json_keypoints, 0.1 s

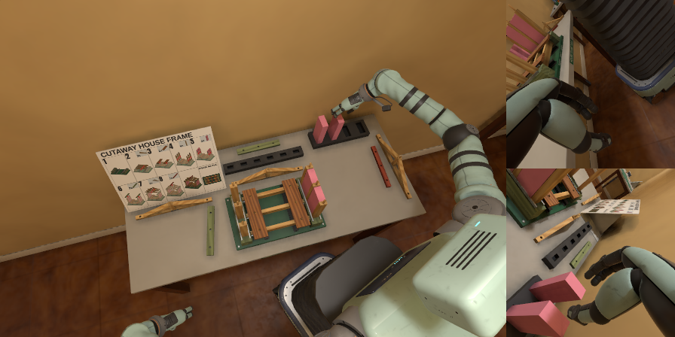R 561 -361 234, 19 -6 -98, 35 94 1, 41, tips 12 12 105, 17 67 106, 3 66 105. L 320 533 65, 0 0 -100, 3 100 0, 31, tips 13 -17 105, 18 -61 106, 4 -61 105. Base. Camera 208 296 1175, 35 -23 -91, -58 -81 -2
{"right": {"points": [538.2, -353.7, 351.2, 550.1, -389.6, 233.3, 571.3, -332.2, 233.8], "thumb": [12.4, 12.5, 104.8], "index": [17.4, 66.5, 105.8], "middle": [3.3, 65.9, 105.5]}, "left": {"points": [319.9, 533.3, 184.7, 320.2, 558.8, 64.6, 318.8, 507.6, 64.7], "thumb": [12.8, -17.4, 104.8], "index": [17.8, -61.4, 105.6], "middle": [3.7, -60.9, 105.4]}, "base": [0.0, 0.0, 0.000]}

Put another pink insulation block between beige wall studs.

{"right": {"points": [556.6, -376.5, 326.5, 568.2, -414.0, 209.0, 590.0, -356.7, 208.9], "thumb": [12.3, 12.6, 104.8], "middle": [3.3, 65.8, 105.5]}, "left": {"points": [319.8, 533.6, 184.5, 320.1, 559.0, 64.5, 318.7, 507.8, 64.5], "thumb": [13.0, -17.4, 104.8], "index": [18.6, -61.6, 105.6], "middle": [3.7, -61.5, 105.2]}}
